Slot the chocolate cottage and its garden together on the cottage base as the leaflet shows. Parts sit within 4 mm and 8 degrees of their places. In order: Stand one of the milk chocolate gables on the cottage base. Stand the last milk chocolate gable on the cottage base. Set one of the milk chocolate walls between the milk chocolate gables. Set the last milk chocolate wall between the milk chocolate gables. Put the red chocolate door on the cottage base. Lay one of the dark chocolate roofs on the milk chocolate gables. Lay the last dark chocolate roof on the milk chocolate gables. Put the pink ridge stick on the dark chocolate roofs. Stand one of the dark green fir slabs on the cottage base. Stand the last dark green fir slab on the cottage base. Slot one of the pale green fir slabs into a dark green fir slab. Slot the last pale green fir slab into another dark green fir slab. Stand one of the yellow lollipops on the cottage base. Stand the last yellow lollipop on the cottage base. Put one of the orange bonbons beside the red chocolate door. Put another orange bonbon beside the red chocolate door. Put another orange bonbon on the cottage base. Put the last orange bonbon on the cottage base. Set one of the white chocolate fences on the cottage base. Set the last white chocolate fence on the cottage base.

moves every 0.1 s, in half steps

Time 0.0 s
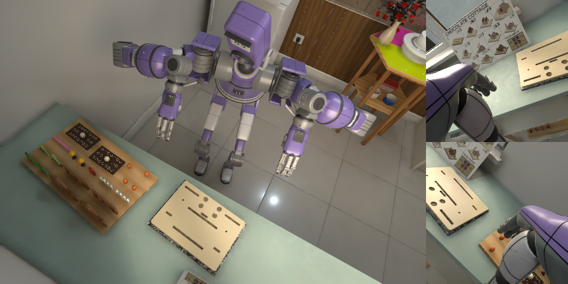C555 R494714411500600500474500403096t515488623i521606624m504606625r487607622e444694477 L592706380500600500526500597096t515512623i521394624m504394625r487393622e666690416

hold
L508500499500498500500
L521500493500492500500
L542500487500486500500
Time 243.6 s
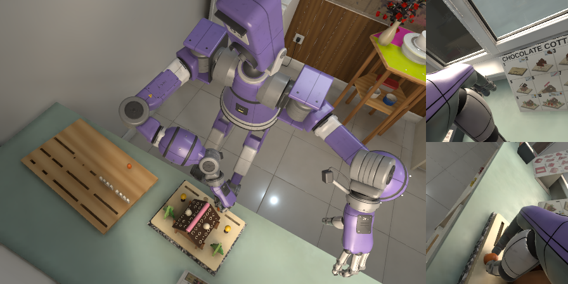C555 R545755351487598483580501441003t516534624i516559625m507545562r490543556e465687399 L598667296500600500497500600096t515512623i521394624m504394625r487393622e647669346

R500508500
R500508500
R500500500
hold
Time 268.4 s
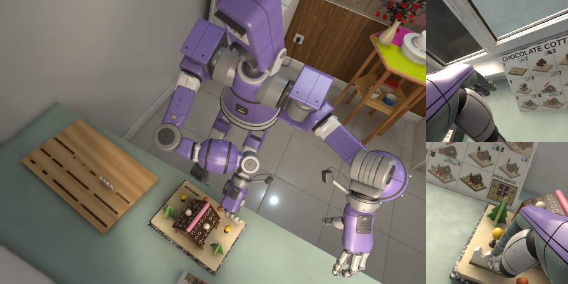C555 R557750341515597480438493422000t516539624i516554625m506545563r490543556e492706391 L598667296500600500497500600096t515512623i521394624m504394625r487393622e647669346

R501500502493502509500
R503500501492502508500e513514505
hold
R500500500499500503500e504510505
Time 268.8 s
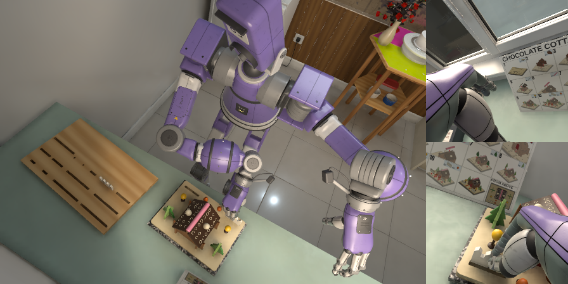C555 R557750341510597476438487423000t516539624i516554625m506545563r490543556e495708392 L598667296500600500497500600096t515512623i521394624m504394625r487393622e647669346

R500500500499500503500
R500500500
hold
hold
R500502500501500497500
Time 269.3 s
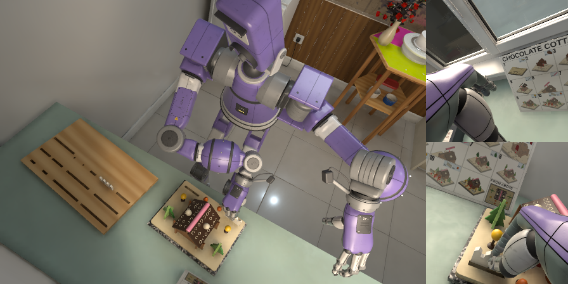C555 R557750341509597476438487423000t516539624i516554625m506545563r490543556e495709393 L598667296500600500497500600096t515512623i521394624m504394625r487393622e647669346

R500506500500498496500e496514512
R500508500501498497500e498520516
R498510501e502520514
R500510500e503518512
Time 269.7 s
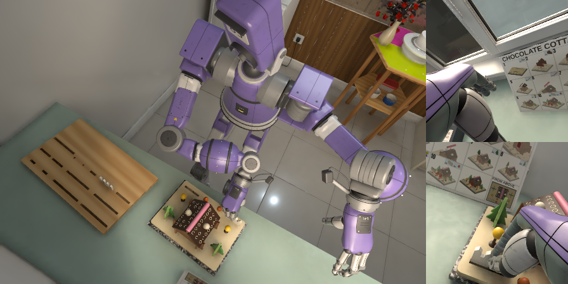C555 R557751341511596476438488422000t516539624i516554625m506545563r490543556e495713395 L598667296500600500497500600096t515512623i521394624m504394625r487393622e647669346

R500500500e499496498
hold
hold
hold
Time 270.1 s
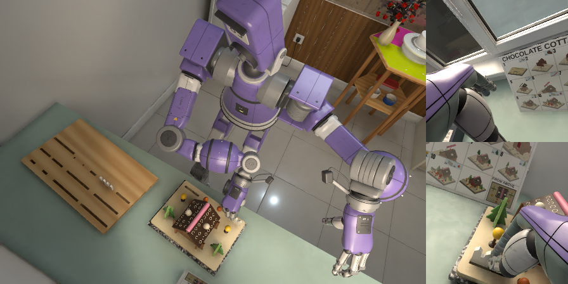C555 R557751341511597477438488422000t516539624i516554625m506545563r490543556e495712395 L598667296500600500497500600096t515512623i521394624m504394625r487393622e647669346

hold
R500500500
R500498500
R500494500
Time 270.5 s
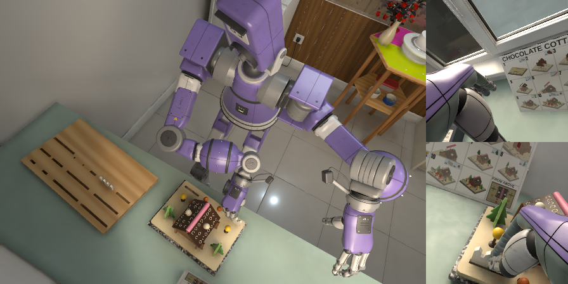C555 R557751341511597477438488422000t516539624i516554625m506545563r490543556e495712395 L598667296500600500497500600096t515512623i521394624m504394625r487393622e647669346

R500492500
R500494500
hold
hold
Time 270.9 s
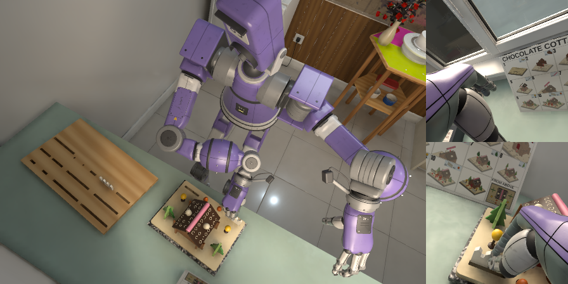C555 R557750341511597477438488422000t516539624i516554625m506545563r490543556e495712395 L598667296500600500497500600096t515512623i521394624m504394625r487393622e647669346

R500500500503500497500
R500500500506500493500
R500500500506500493500
R500500500507500495500
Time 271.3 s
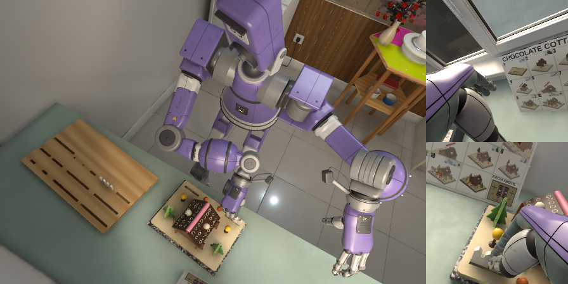C555 R557750341515597480438494422000t516539624i516554625m506545563r490543556e494712395 L598667296500600500497500600096t515512623i521394624m504394625r487393622e647669346

hold
R500500500
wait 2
R500502500
R500506500
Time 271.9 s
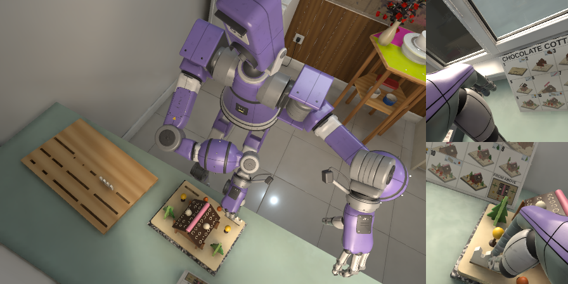C555 R557750341516597481438495422000t516539624i516554625m506545563r490543556e494712395 L598667296500600500497500600096t515512623i521394624m504394625r487393622e647669346

R500510500
R500512500
R500510500
R501508502
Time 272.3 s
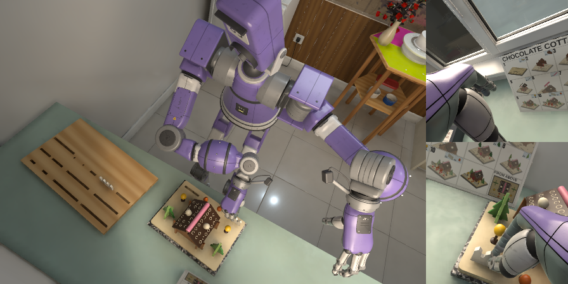C555 R557753341516597481438495422000t516539624i516554625m506545563r490543556e494713396 L598667296500600500497500600096t515512623i521394624m504394625r487393622e647669346

R501506502
R500504500
hold
R500500500
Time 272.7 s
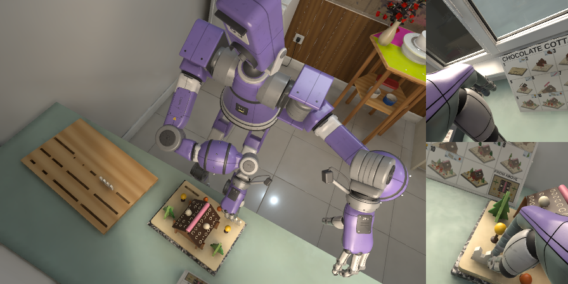C555 R557753341516597481438495422000t516539624i516554625m506545563r490543556e494713396 L598667296500600500497500600096t515512623i521394624m504394625r487393622e647669346

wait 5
Rt501510497i502489496
Rt501504499i501495499
Rt500499500i500501500
hold
Rt500499500i500502500
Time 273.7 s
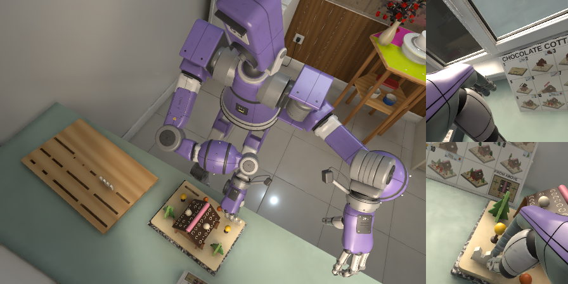C555 R557753341516597481438495422000t515537624i516556626m506545563r490543556e494713396 L598667296500600500497500600096t515512623i521394624m504394625r487393622e647669346

Rt500498500
Rt500496500i499503500
Rt500497500
Ri499503500m500499503r500499503
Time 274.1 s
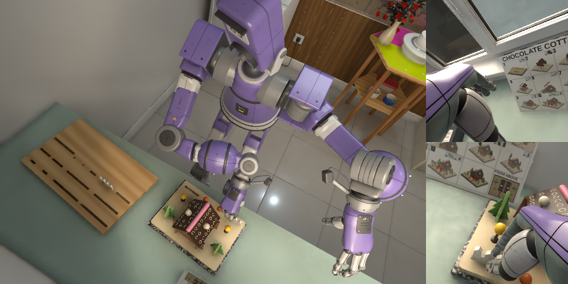C555 R557753341516597481438495422002t515534624i516558626m506545563r490543556e494713396 L598667296500600500497500600096t515512623i521394624m504394625r487393622e647669346

Rt500499500m500500504r500499505
Rm500498505r500499505
R500492500i500501500m500499506r500499506
R500484500m500500505r500499505
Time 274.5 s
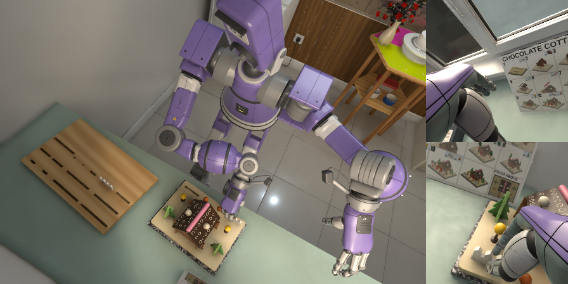C555 R557753341516597481438495422003t515534624i515561626m506543569r490541562e494713396 L598667296500600500497500600096t515512623i521394624m504394625r487393622e647669346

R500480500m500501504r500499504
R500482500m500500502
R500488500m500500502
R502494499
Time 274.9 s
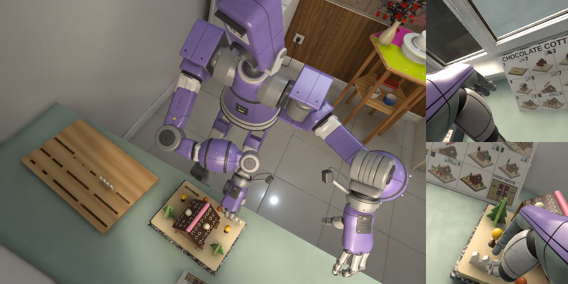C555 R557749341516597481438495422003t515533624i516561626m506543573r490540566e494712395 L598667296500600500497500600096t515512623i521394624m504394625r487393622e647669346

hold
R500500500
hold
R500488500
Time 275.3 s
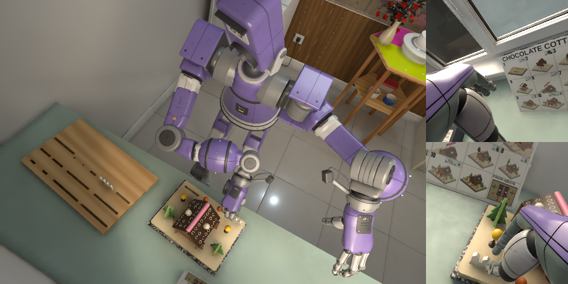C555 R557749341516597481438495422004t515533624i516561626m506543574r490540566e494712395 L598667296500600500497500600096t515512623i521394624m504394625r487393622e647669346

R498472501
R493450499e494476485
R485432495e484450472
R468420491501502502500e472440473
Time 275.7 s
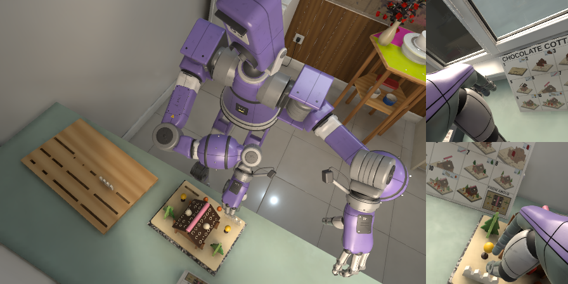C555 R555736341515597481438495422004t515533624i516561626m506543574r490540566e493706392 L598667296500600500497500600096t515512623i521394624m504394625r487393622e647669346

R450420488503502503500e460438482
R429434484506500504500e439424488
R413452482507500506500e424408499
R405468479508500508500e423416512
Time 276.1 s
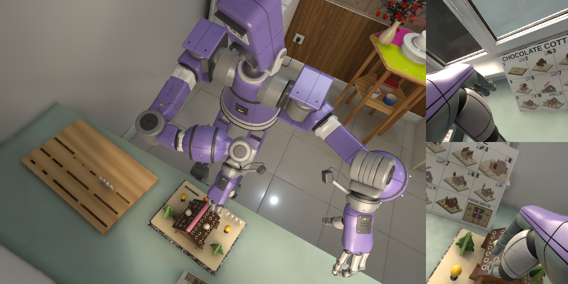C555 R538723337512598484438495422004t515533624i516561626m506543574r490540566e480690389 L598667296500600500497500600096t515512623i521394624m504394625r487393622e647669346

R398480477508500508500e429442527
R396490478507500506500e435468537
R396492478507502506500
R397494480508502508500
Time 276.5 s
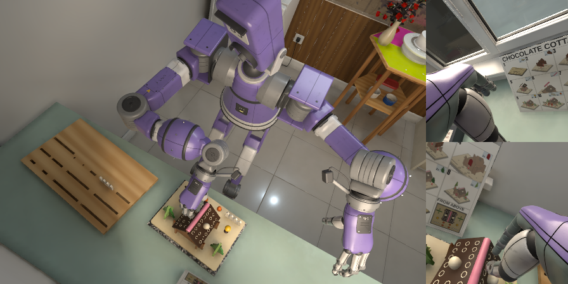C555 R516721332507599490437496422004t515533624i516561626m506543574r490540566e466681396 L598667296500600500497500600096t515512623i521394624m504394625r487393622e647669346

R396492484508500508500
R397490491508500508500e455478542
R398492499508500508500e459478543
R395492507508500508500e461486546
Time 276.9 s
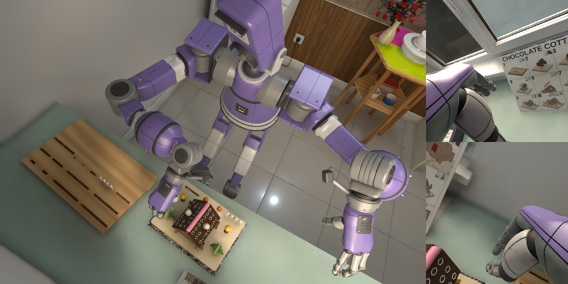C555 R493719331501600496438497422004t515533624i516561626m506543574r490540566e456677406 L598667296500600500497500600096t515512623i521394624m504394625r487393622e647669346

R398492516508502508500e464496549
R399492528508502510500e464494554
R404492540510500509500e463488558
R410492550510500509500e465486562
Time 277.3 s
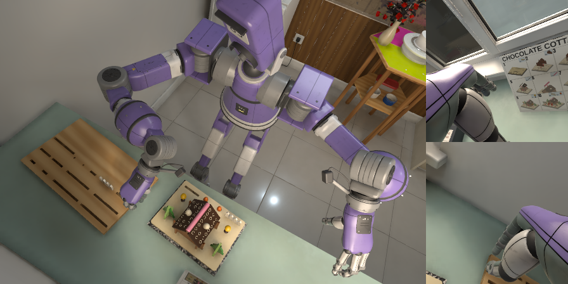C555 R471717338494600503437498422004t515533624i516561626m506543574r490540566e448675417 L598667296500600500497500600096t515512623i521394624m504394625r487393622e647669346

R413490557508500510500e467486568
R423492564508500510500e471486570
R426492572510502509500
R430502572509502507500
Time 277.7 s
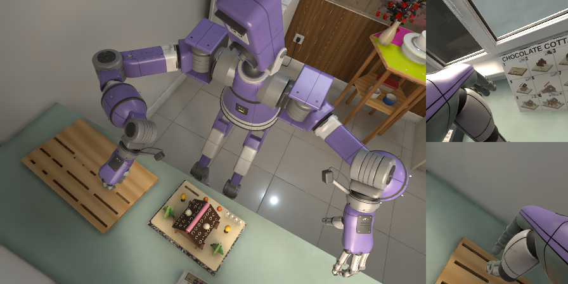C555 R455716351488599508437499422004t515533624i516561626m506543574r490540566e441672433 L598667296500600500497500600096t515512623i521394624m504394625r487393622e647669346

R432514571508500508500
R439538566508500508500
R447562556508502508500
R459582543506502504500e498516542
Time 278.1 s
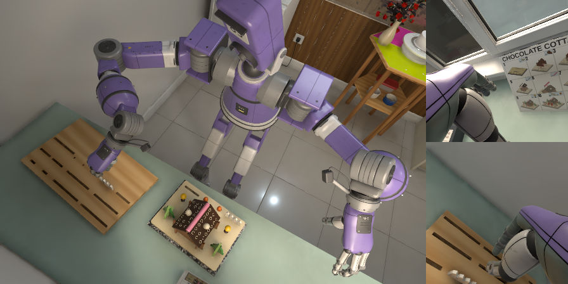C555 R441726366482597514437500423004t515533624i516561626m506543574r490540566e438674449 L598667296500600500497500600096t515512623i521394624m504394625r487393622e647669346

R471594529503500503500
R483590518
R491582510501500502500
R497560503
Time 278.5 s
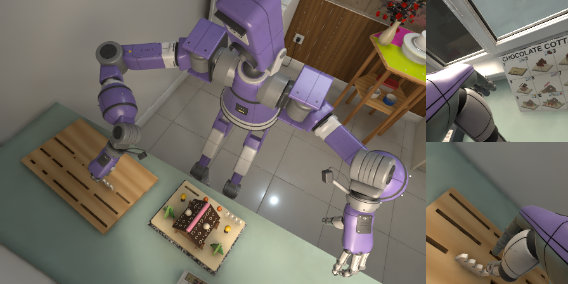C555 R437744370481597516437500423004t515533624i516561626m506543574r490540566e439679452 L598667296500600500497500600096t515512623i521394624m504394625r487393622e647669346

R499544503
R500524500
hold
hold
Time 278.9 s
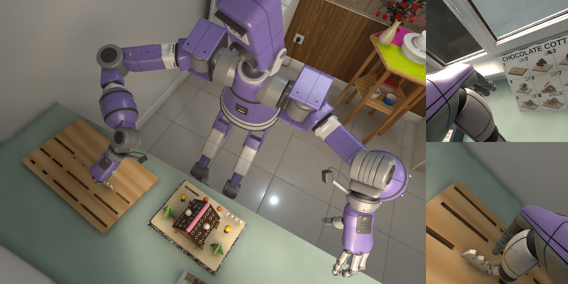C555 R437749369481597515437500423004t515533624i516561626m506543574r490540566e439682451 L598667296500600500497500600096t515512623i521394624m504394625r487393622e647669346

hold
R500506500
R500516500
R500524500
R498524501
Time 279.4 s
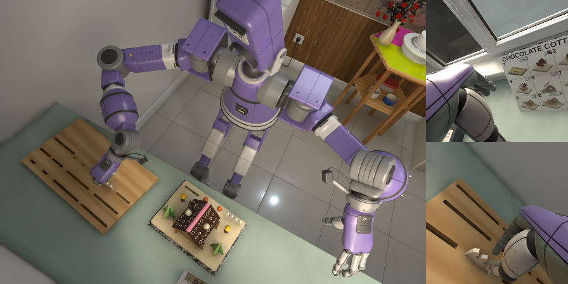C555 R437752369481597515437500423004t515533624i516561626m506543574r490540566e440683451 L598667296500600500497500600096t515512623i521394624m504394625r487393622e647669346

R499522503
R501518502
hold
hold
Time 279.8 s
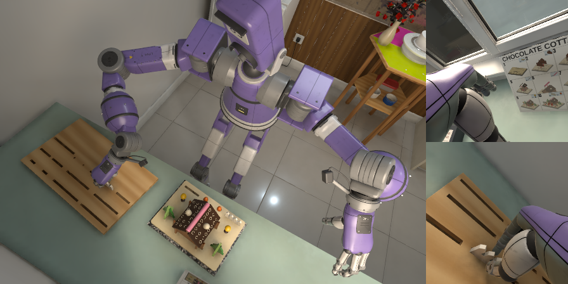C555 R437755370481597515437500423004t515533624i516561626m506543574r490540566e440685451 L598667296500600500497500600096t515512623i521394624m504394625r487393622e647669346

hold
Rt500504500i501494500
hold
Rt500504500i501493499
Rt500504500i501494499
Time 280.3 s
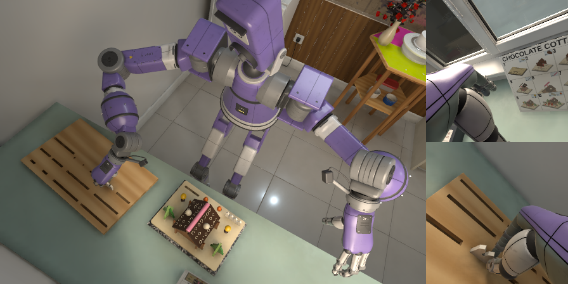C555 R437755370481597515437500423000t515537624i516556626m506543574r490540566e440685451 L598667296500600500497500600096t515512623i521394624m504394625r487393622e647669346

Rt500501499i500497499
Rt500505498i500494498m500500499r500500499
R500502500t501507497i501493497m500500497r500500497
Rt501508498e498492496
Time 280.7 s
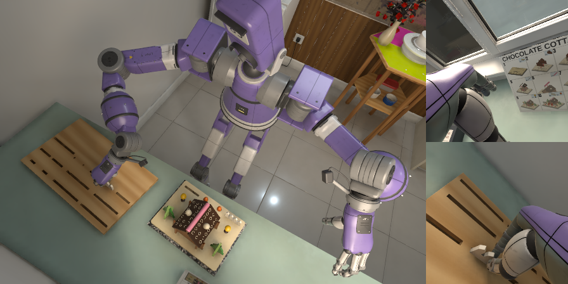C555 R437755370481597515437500423000t515537624i516554625m506543573r490540565e440685451 L598667296500600500497500600096t515512623i521394624m504394625r487393622e647669346

R500496500t501505499i501495499m500500497r500500497
R500484500m500500497r500500497
R500478500i501494498m500500497r500500497
R500478500m500500497r500501498
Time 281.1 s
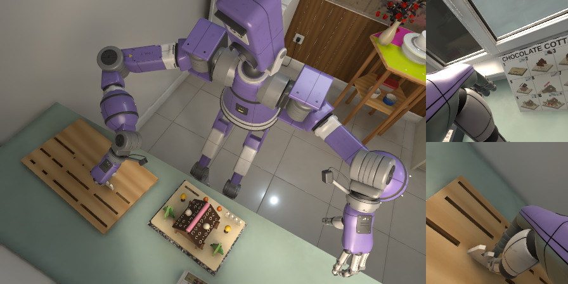C555 R437753370481597515437500422000t515537624i517554626m506544569r490540561e439683451 L598667296500600500497500600096t515512623i521394624m504394625r487393622e647669346

R500484500
hold
R500498500
hold
hold
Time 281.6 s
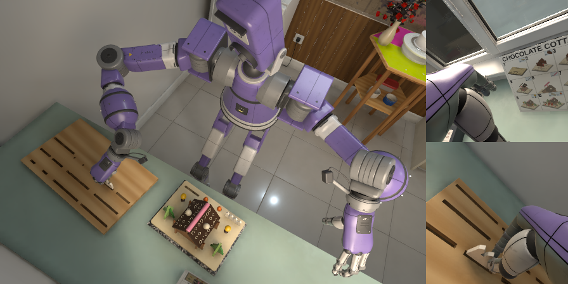C555 R437751370481597515437500423000t515537624i517554625m506544567r490541560e439682451 L598667296500600500497500600096t515512623i521394624m504394625r487393622e647669346

R500482500
R500464500
R502448499
R504432498
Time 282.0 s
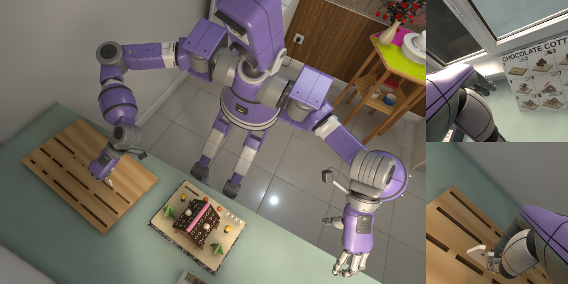C555 R437742370481597515437500423000t515537624i517554625m506544567r490541560e439680452 L598667296500600500497500600096t515512623i521394624m504394625r487393622e647669346

R508414499502500499500
R511402500
R519400499t501507498m500501499r500501499e496462495
R532406498t501509497i501493497m500501498r500501498e497460486
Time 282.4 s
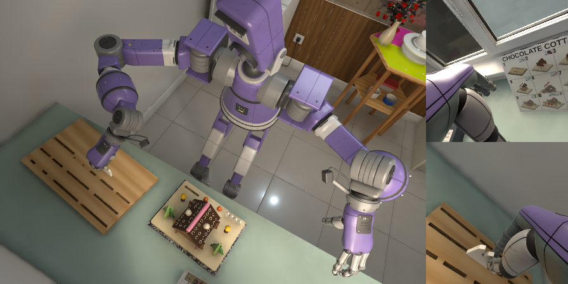C555 R441721370481597515437500422000t516537624i517554625m506544566r490542559e438673453 L598667296500600500497500600096t515512623i521394624m504394625r487393622e647669346

R552418496t501510497i501492497m500501498r500501498e498472475
R572444496502498499500t501510496i502490496m500500498r500501498e502486462
R586480495t501511496i502489496m500500498e505498448
R595516495t501511496i502488496r500500499e506510441
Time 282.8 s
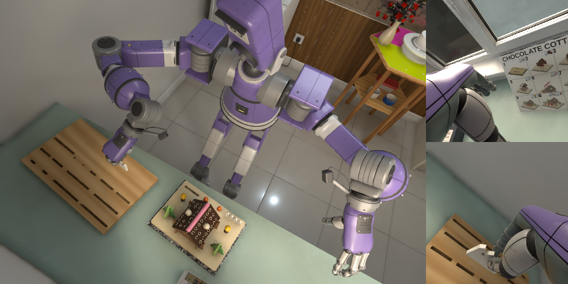C555 R457712369481597515438500422000t516539624i517554625m507545564r490543557e438669445 L598667296500600500497500600096t515512623i521394624m504394625r487393622e647668346

R595542495e513522432
R591546495500500500500e518528432
R591550495500498500500e521534431
R593550494e530524421
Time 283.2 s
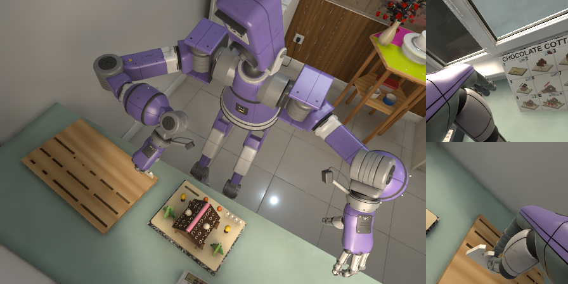C555 R477723368481597515438500421000t515538624i517554626m507545563r490543556e442675431 L598667296500600500497500600096t515512623i521394624m504394625r487393622e647668346

R592550497e533504417
R592550497500498500500e541486412
R589550496e551480408
R591550495e561480406
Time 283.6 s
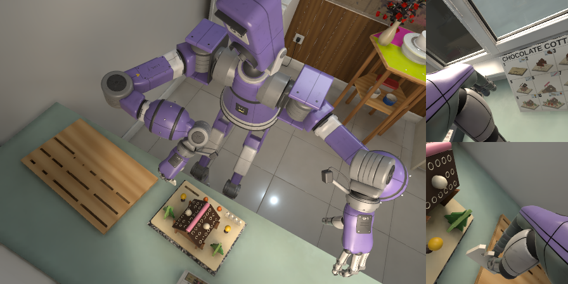C555 R497734368480597515439500421000t515538624i517554626m507545563r490543556e451674411 L598667296500600500497500600096t515512623i521394624m504394625r487393622e647669346

R586550495e571484410
R587552497502498499500e581484413
R576550497e575496430
R561546496e563516453
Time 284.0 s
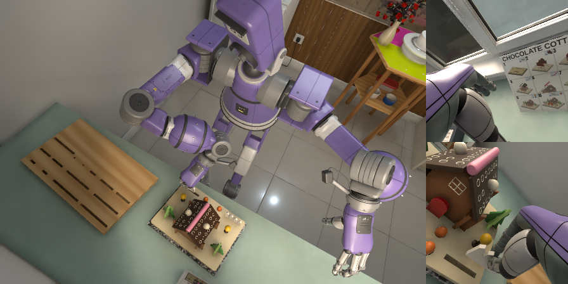C555 R515745367480597516439500420000t515538624i517554626m507545563r490543556e468671393 L598667296500600500497500600096t515512623i521394624m504394625r487393622e647669346

R537536500
R517526499
R506514500t501509497i501490496r500501499
Rt501505499i500494498
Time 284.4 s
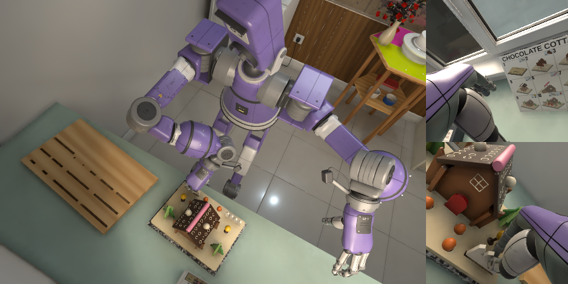C555 R518750367480597516439501420000t515538624i516553625m507545563r490543556e473676390 L598667296500600500497500600096t515512623i521394624m504394625r487393622e647668346

Rt501504499i500495498m500500501r500500501
Rr500499502
R500500500498500501500m500500502
R501502502496498502500r500499501
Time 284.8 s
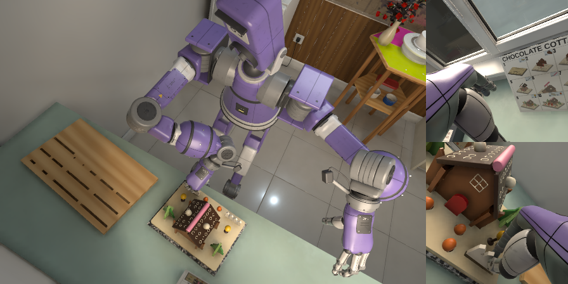C555 R518750367480597515440500420000t515537624i516554625m507545565r490543557e473676390 L598667296500600500497500600096t515512623i521394624m504394625r487393622e647668346

R502502504493498503500
R501504502493498503500
R501506502494498502500
R499506503496500502500
